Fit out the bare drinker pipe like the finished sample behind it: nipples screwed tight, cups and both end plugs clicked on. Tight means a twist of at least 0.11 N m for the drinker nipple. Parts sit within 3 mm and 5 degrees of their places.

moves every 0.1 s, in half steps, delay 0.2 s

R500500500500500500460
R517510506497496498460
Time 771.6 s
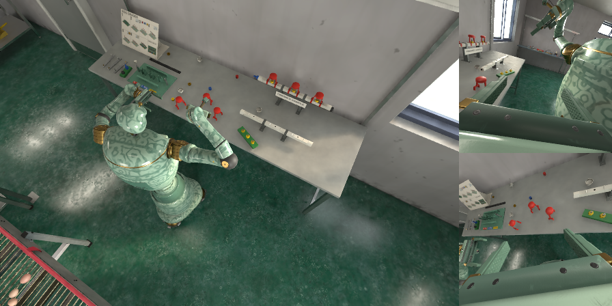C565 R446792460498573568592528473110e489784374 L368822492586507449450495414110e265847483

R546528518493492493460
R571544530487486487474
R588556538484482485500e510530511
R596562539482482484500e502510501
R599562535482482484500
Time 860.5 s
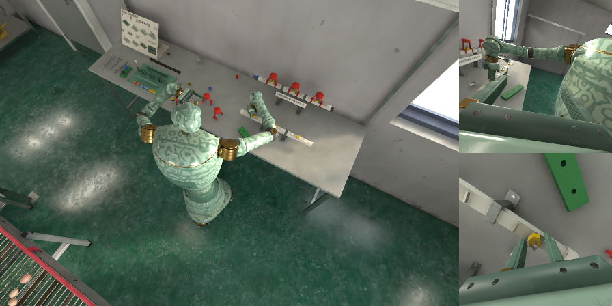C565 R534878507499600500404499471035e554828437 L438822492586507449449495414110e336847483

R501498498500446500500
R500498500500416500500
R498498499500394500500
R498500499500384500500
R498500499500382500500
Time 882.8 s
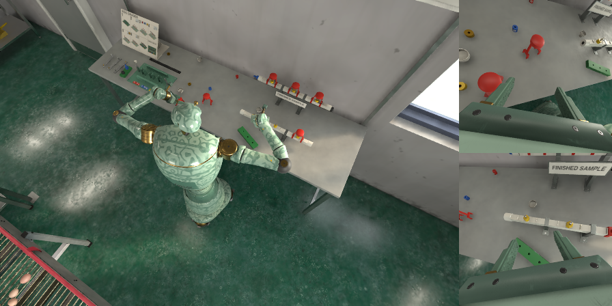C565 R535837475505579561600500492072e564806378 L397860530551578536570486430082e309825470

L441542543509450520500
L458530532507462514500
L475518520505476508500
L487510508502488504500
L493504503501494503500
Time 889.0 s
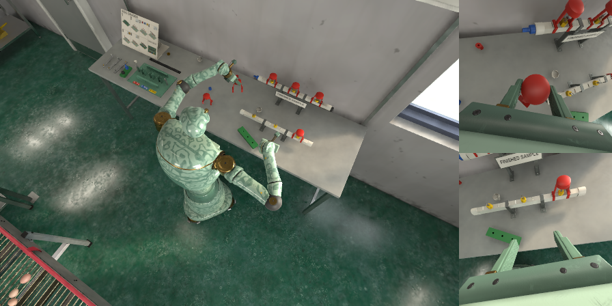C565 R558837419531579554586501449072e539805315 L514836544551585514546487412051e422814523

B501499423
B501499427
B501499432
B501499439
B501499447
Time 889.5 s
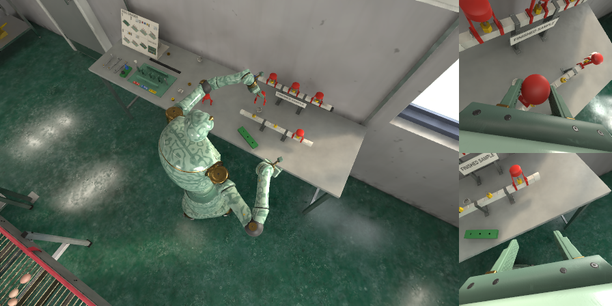C565 R559837382545579543569501427072e512806288 L552836514553585499519487403051e457814520

B501499456
B500499464
B500500474
B500500484
hold
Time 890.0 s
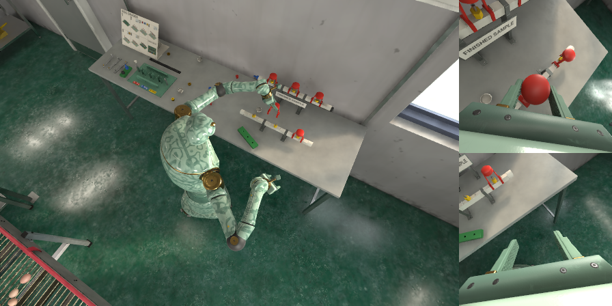C565 R555837359551579535555501417072e494806276 L570836491552585490502487401051e476814514

hold
hold
hold
L508518495
L517540492497502501500
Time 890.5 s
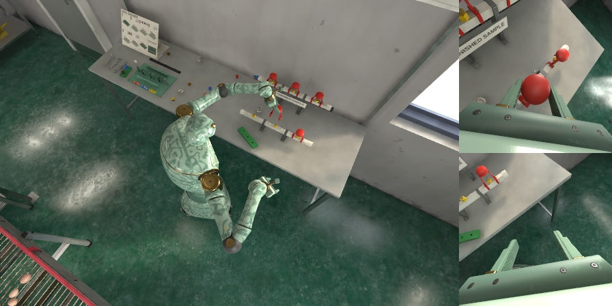C565 R554837357552579534554501416072e493805275 L572836488552584489501487401051e477814514

L518564490
L514576493497502501500
L508564495
L504540498
L501520498
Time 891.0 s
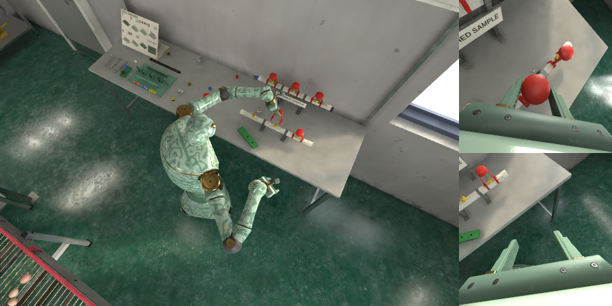C565 R554837357552579534554501416072e493806275 L576850487551585487499485401051e479822510

L500510500
L500502500500500500497
hold
hold
hold
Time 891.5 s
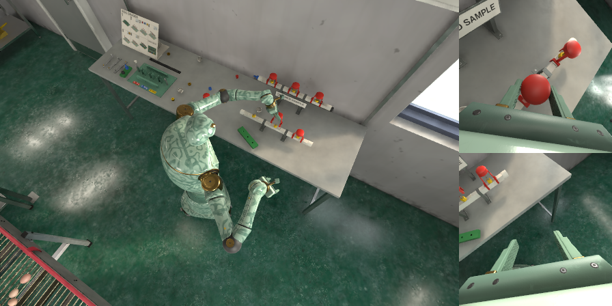C565 R554837357552579534554501416072e493805275 L576854486552585487499485401053e479823510

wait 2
L499516497
L501534496
L499536497
L498524499
L498516499
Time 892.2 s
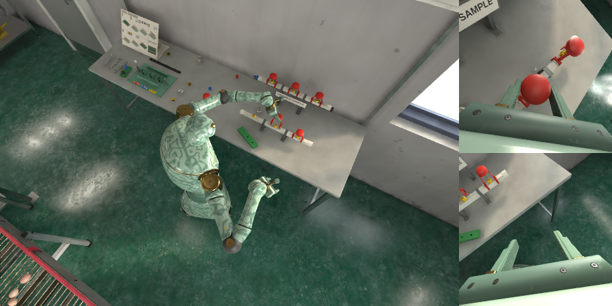C565 R554837357552579534554501416072e493806275 L576860486552585487499485401053e478826509

L497512498
L496508495
L495502492504500498500
L492502490509500494500
L492504487515500491500
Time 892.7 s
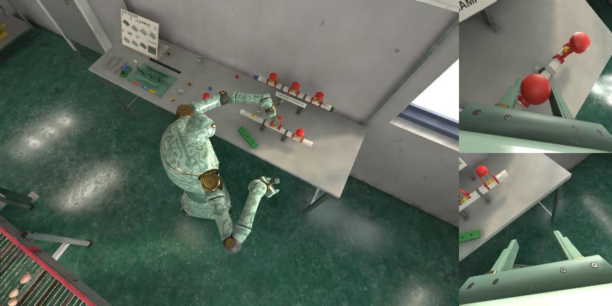C565 R554837357552579534554501416072e493805275 L576862485552584488499486401053e477828509

L493506488519500489500e491498511
L494506491518500490500e494488513
L496502495e496490509
hold
hold
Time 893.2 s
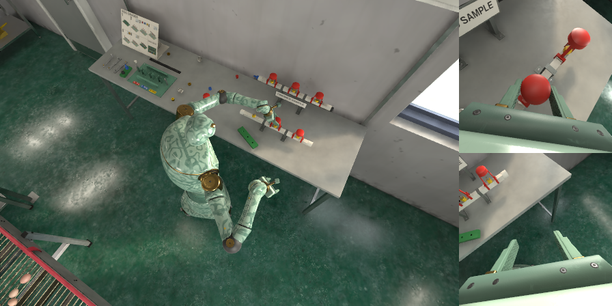C565 R554837357552579534554501416072e493806275 L574864482559581499499500400053e475828512

hold
L500508500501500498490
L502520501
L502524501
L503522502
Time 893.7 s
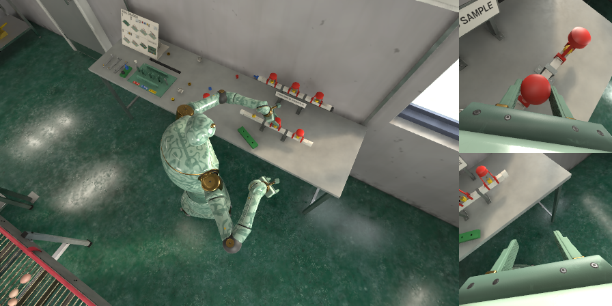C565 R554837357552579534554501416072e493806275 L574866482559581499499500400053e475829511

L503524502
L504530501
L506532502
hold
hold
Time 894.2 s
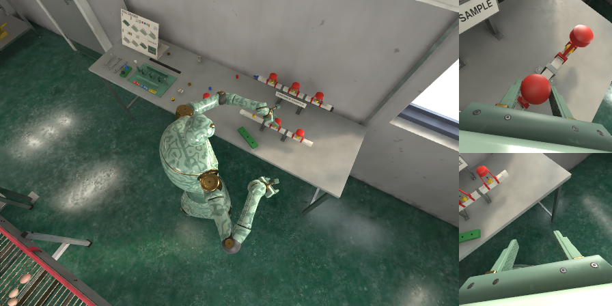C565 R553836357552578534554501416072e493806275 L574867482561579500499500400053e475830511

L502520501
L499510502
L497502501
L497496501
L497494501
L497494501499502502500
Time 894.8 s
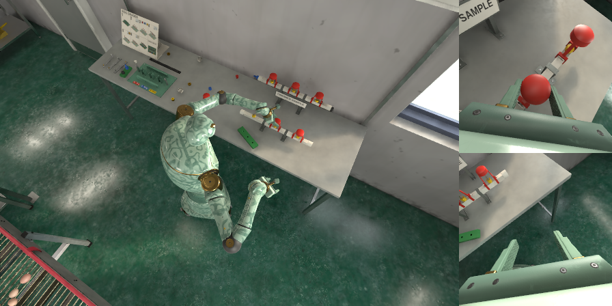C565 R554837357552579534554501416072e493806275 L574867482560580500499500400053e475829512

hold
hold
L498490499
L498484499
L498484499
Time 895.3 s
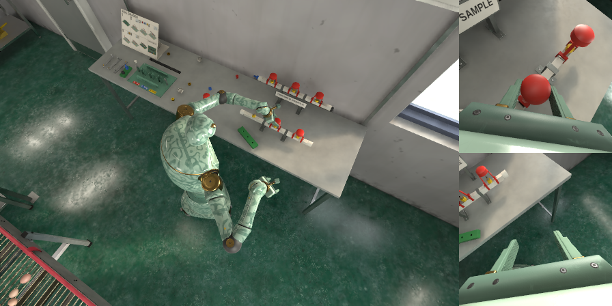C565 R554837357552579534554501416072e493806275 L574866483559581500499500400053e475829512

L498488499
L498492499
hold
hold
hold
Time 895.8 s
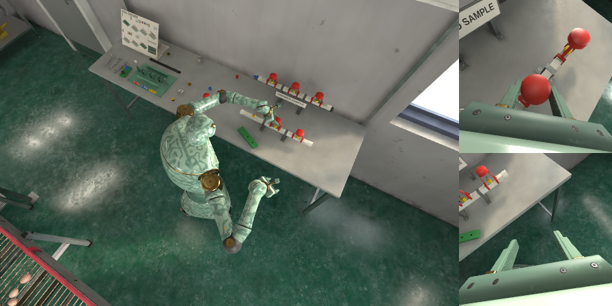C565 R554837357552579534554501416072e493806275 L574863483559581499499500400053e475827512

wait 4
L498512499
L501522498
L503526499
L504524501
L504524501
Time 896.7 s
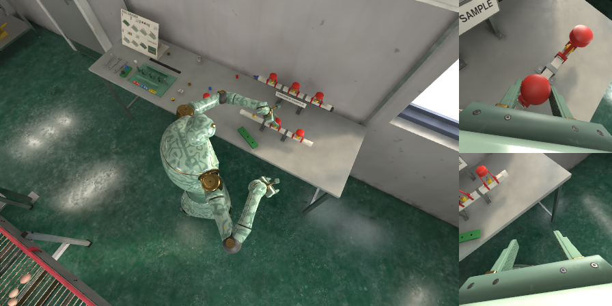C565 R554837357552579534554501416072e493806275 L574867482559581500499500400053e475829511

L504530501
L506532502
hold
hold
hold
L502522501
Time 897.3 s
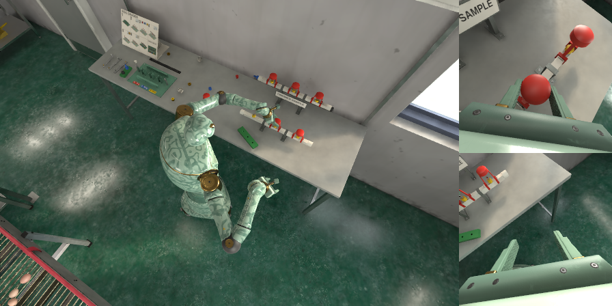C565 R553837357552578534554501416072e493806275 L574867482561580500500500400053e475830511

L499512502
L497504501
L496498499
L497498501
hold
hold
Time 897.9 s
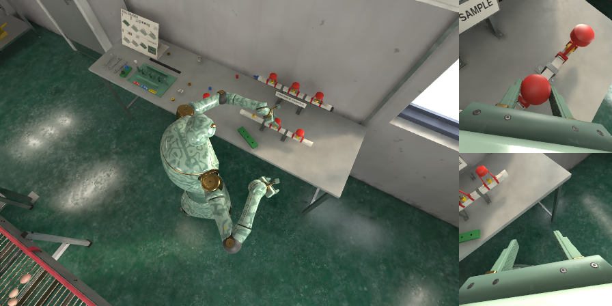C565 R554837357552579534554501416072e493806275 L574867482559581500500500400053e475829512

hold
L500504500
L501512498
L503520499
L504528501
L506534502
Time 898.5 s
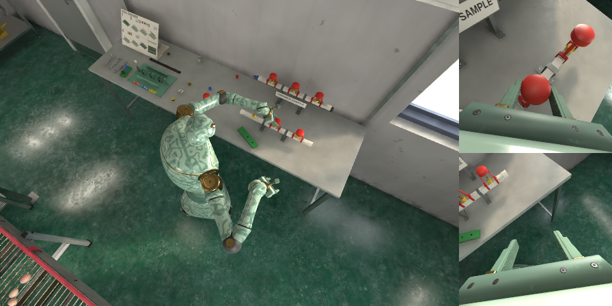C565 R554836357552579534554501416072e493806275 L574867482560580500500501400053e475829511

L509538501
hold
L509536501
hold
hold
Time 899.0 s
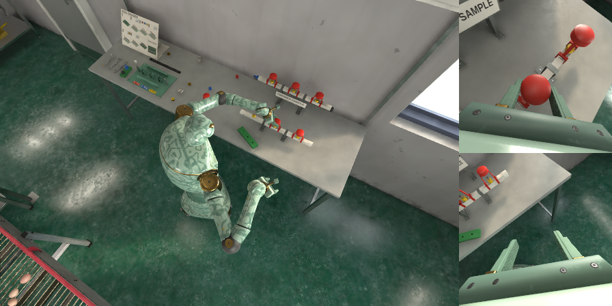C565 R553836357552578534554501416072e493806275 L574867482561580500500500400053e475830511

L504524501
L502514501
L499506502
L497498501
L497496501
hold
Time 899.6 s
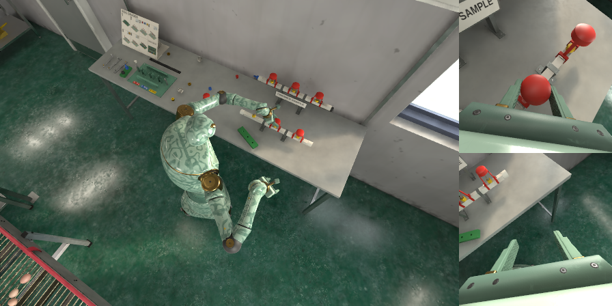C565 R554837357552579534554501416072e493806275 L574867482559581500500500400053e475829512

hold
L497496501500504500519
hold
hold
hold
L491488499
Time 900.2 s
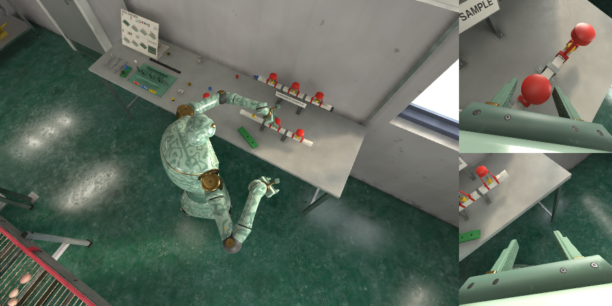C565 R554837357552579534554501416072e493806275 L574867483559581500499501400072e475829512

L477468499
L460448503
L445436507499498502500
L434428514499496502500
L424422525500496500500
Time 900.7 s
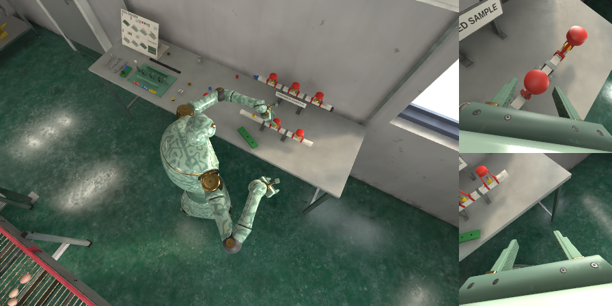C565 R554837357552579534554501416072e493806275 L566857483559581500499500400072e471824518

L414422533500494500500
L409426537500494500500
L405436541499492502500
L401446543499492502500
L397460545500492500500
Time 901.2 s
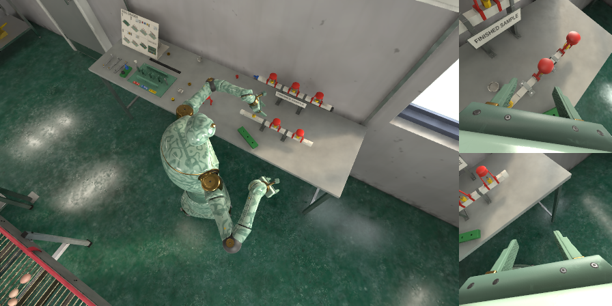C565 R554837357552579534554501416072e493806275 L544838492560580503505500400072e454814531

L390468548500490500500
L387478549500490500500
L389486547499490502500
L390498548499490502500
L391512546500492500500
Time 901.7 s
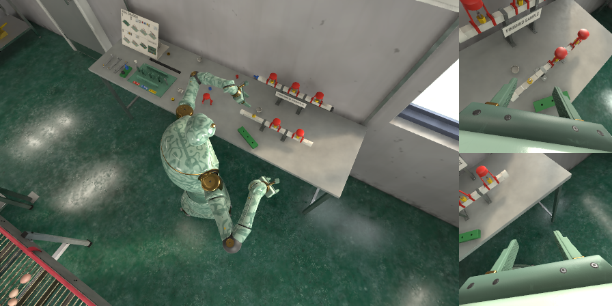C565 R554837357552579534554501416072e493806275 L516830504560580508513500401072e426810539

L397526545500492500500
L405536541500492500500
L424534532500494500500
L448524521500496500500
L471512512
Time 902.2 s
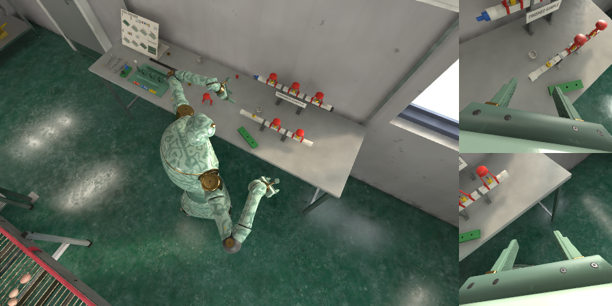C565 R554837357552579534554501416072e493806275 L491836516560579512520500402072e390802533

L490506505499498502500
L498502503
hold
hold
hold
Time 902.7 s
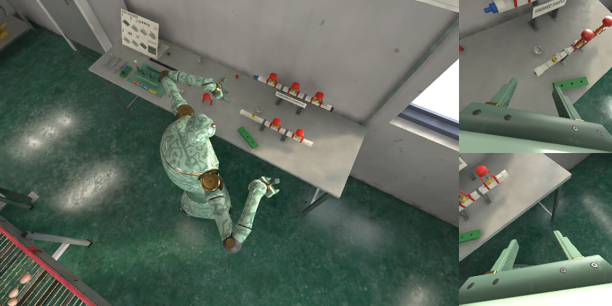C565 R554837357552579534554501416072e493806275 L488838517559579513521500402072e385799530

hold
B499503502
B498507507
L497500501 B496512512
B493518517
B491523522
B490527527
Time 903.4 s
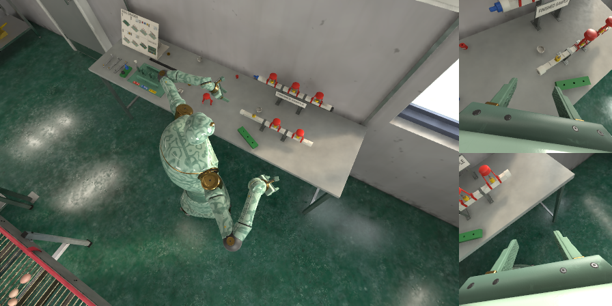C565 R553837363551579535556501417072e494806281 L483838521559580514524500403072e378800533

B489531531
B487536534
B485539538
B484542541
B483544544
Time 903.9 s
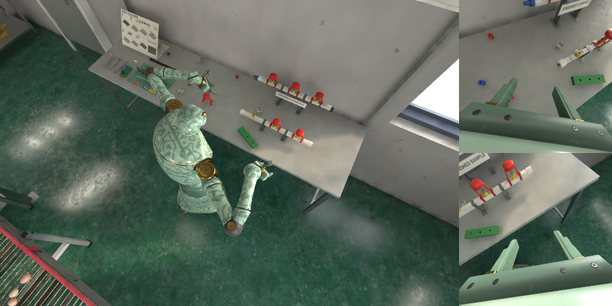C565 R544837389547579540564501424072e494806302 L457838539557580521534500406072e350800539

B482547545
B481548547
B481548548
B481549548
B481548547
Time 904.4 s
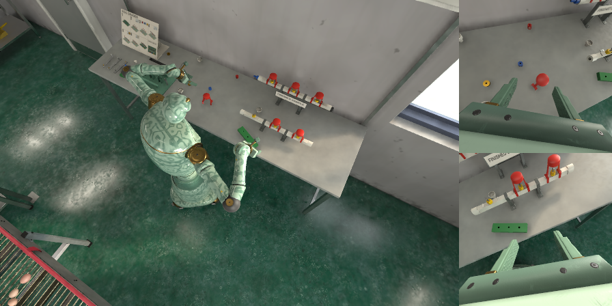C565 R523837430539579548577501437072e490806333 L410838561552579531551500414072e308800542

B482547546
B482546546
B483544543
B484541540
B486538537
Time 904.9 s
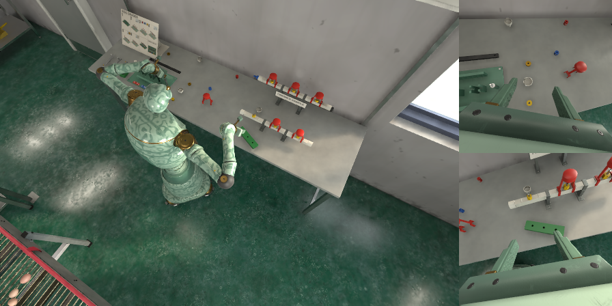C565 R500837461531579553586501449072e481806362 L368838573547579538563500423072e267799537

B487535534
B489531530
B490526526
B492521521
B494517516
